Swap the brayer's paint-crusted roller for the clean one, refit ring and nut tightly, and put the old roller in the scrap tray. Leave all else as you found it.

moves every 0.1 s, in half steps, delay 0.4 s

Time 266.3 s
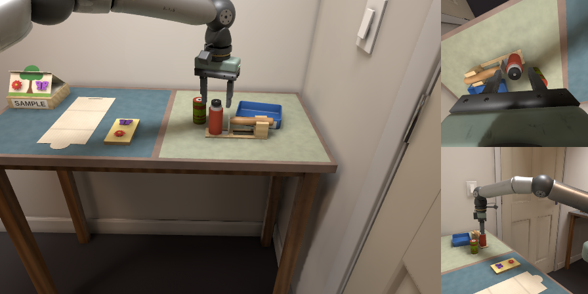C534 R500599445500600501404500526058e422527400

R494480511490444502500
R491486516488432500500
R489492516489430498500
R487496519489430498500
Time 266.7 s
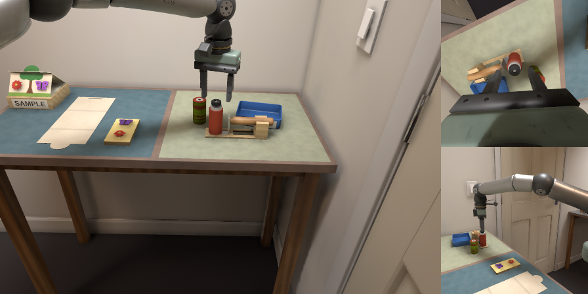C534 R500593445500600500403500525058e422525399

R487496519489430496500
R487498520489430494500e471498517
R487496520490430492500e462490517
R487500520492430491500e458478513
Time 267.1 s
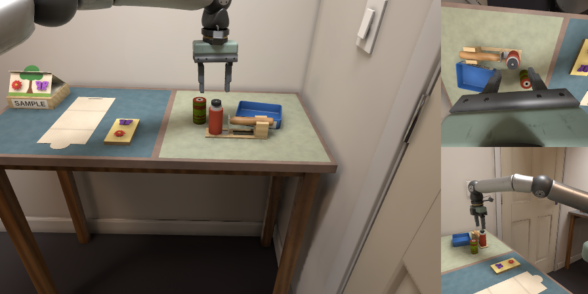C534 R498590448502600492403500477058e423528400

R487500519494430491500
R487500519494430489500
R489502518496432489500
R489504518498432488500
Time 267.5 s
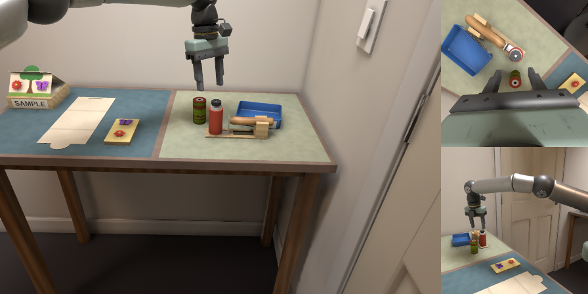C534 R495589453514598488434500425058e415525403

R487504519498430488500
R487506520500430488500
R489508518502430487500
R491510516504430489500
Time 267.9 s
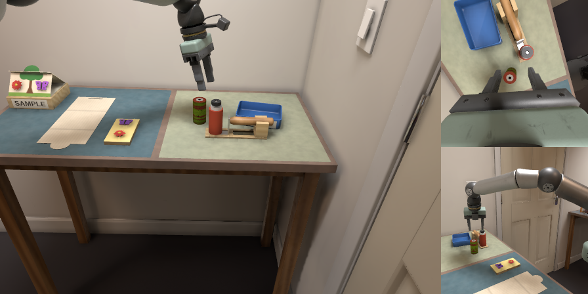C534 R492590457525597494475501403058e408519404

R491512516507430491500
R494516511507430491500
R495518507507436491500
R497520505505460495500
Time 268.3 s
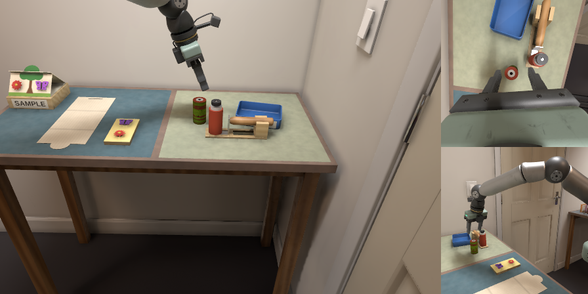C534 R490591461533594510529500404058e403509400

R498520502
R498514500500498500500
R500504500
hold
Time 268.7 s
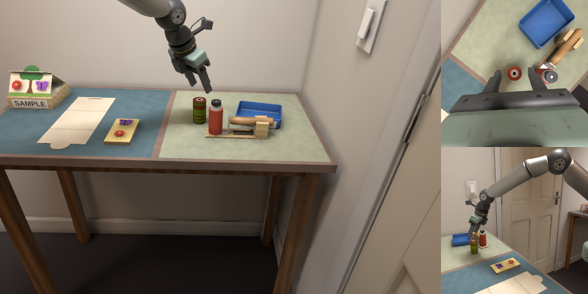C534 R488595464530590531573500431058e411502391

hold
R500518500
R502538500
R502548500
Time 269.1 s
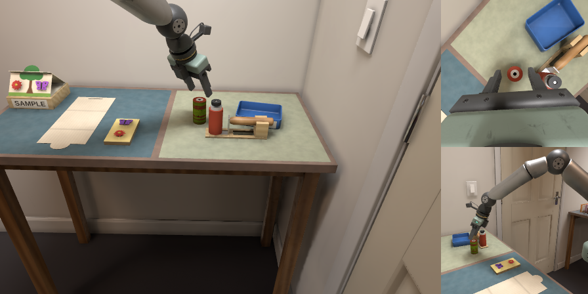C534 R488597464528590534577500436058e413502390

R500544500
R500534500
R500522500
R500510500
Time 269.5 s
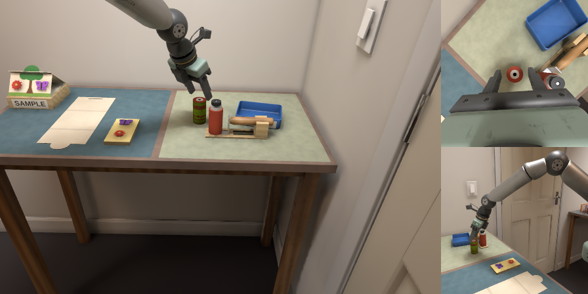C534 R488603464528590534577500436058e415505391

hold
hold
hold
R500500500500500500460
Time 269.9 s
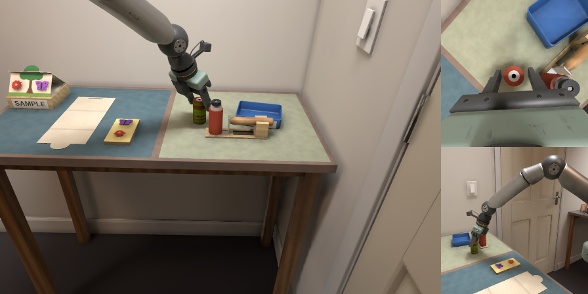C534 R488609464528590534577500436058e416508392

R500500500500500500460
R500500500500500500460
R500500500500500500490
R500500500500500500490
R500500500500500500490
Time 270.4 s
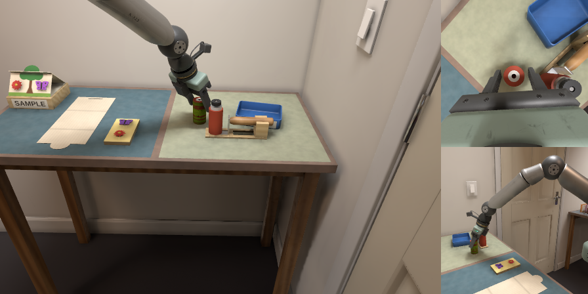C534 R488610464528590534577500436046e416508392

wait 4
R500486500
R502470500
R520442501500498500500
R543424503500496500500
R568432504500496500500
R585454510500496500500
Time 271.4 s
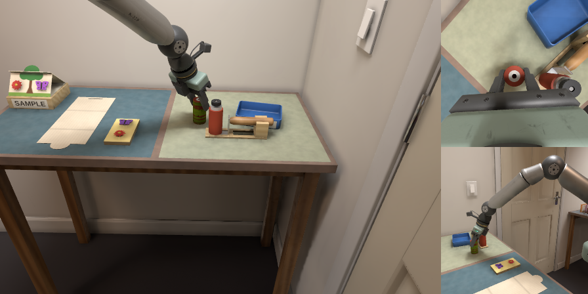C534 R488609464528590534577500436039e416507392

R597476509500494500500
R601490509
R593510508502496500500
R581528510502496500500
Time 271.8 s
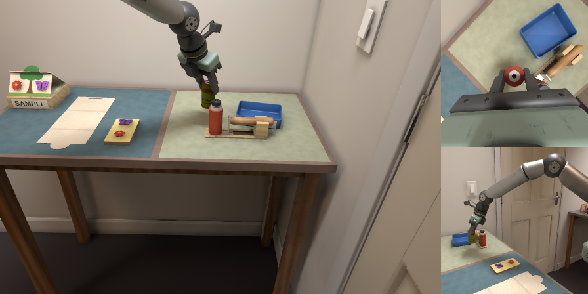C534 R497595465527590534578500438039e419506389

R552526507
R521516502502498498500
R502504502
hold
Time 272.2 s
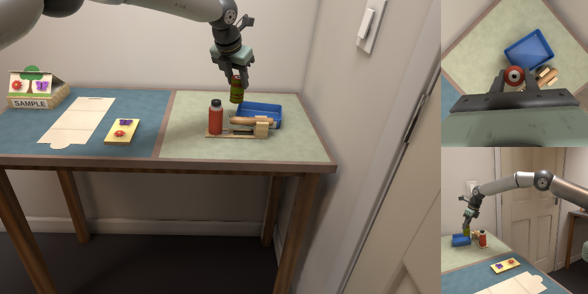C534 R520594466525590535581500441039e438532389

hold
hold
hold
hold
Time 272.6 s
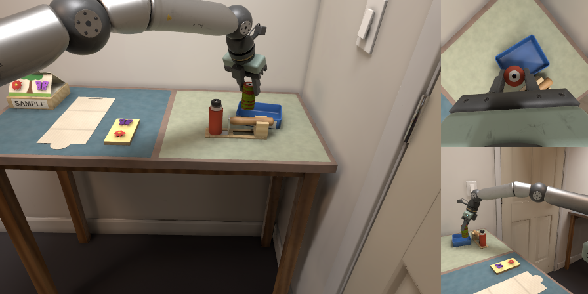C534 R525597467525590536581500442039e440536389

R500516500
R500534500500500498500
R500544500
R500540500
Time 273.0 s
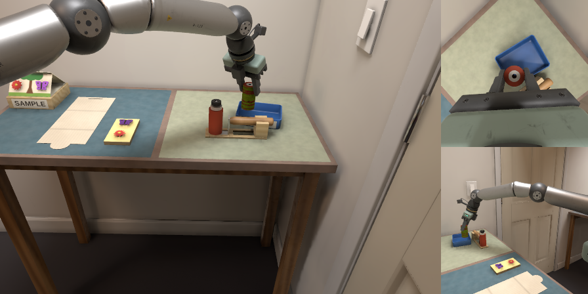C534 R525597467525590536581500442039e440536389

R500532500
R500522500
R500508500
R500502500
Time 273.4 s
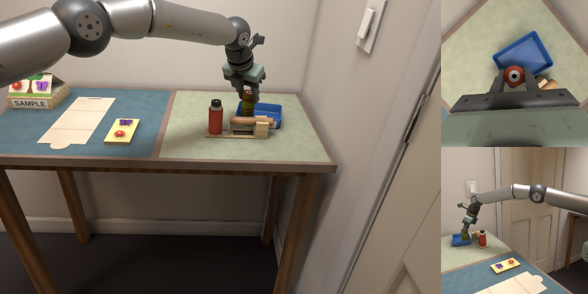C534 R525605467526590536581499442039e440538389

hold
hold
R500500500500500500523
hold
